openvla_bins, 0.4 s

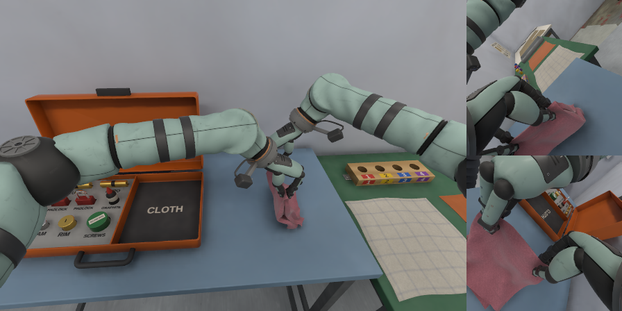R 113 21 569, 4 76 64, -100 8 -3, 0, tips 12 30 105, 18 42 105, 3 43 105. L 120 84 492, 10 75 65, -99 12 1, 0, tips 12 -31 105, 18 -42 106, 3 -43 106. Base. Camera 491, 1 -77 -64

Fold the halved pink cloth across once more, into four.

74 164 153 129 141 113 0 128 128 128 128 128 128 128 128 128 73 164 153 131 154 97 0 128 128 128 128 128 128 128 128 128 128 128 128
